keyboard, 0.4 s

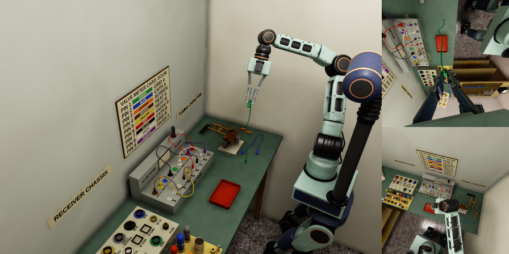R 267 715 1265, -23 89 -40, 96 12 -27, 11. Base. Camera 1226, 0 56 83, 100 0 0

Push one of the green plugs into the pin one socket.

> a44 r22 s79 i6 q5 j1 x11
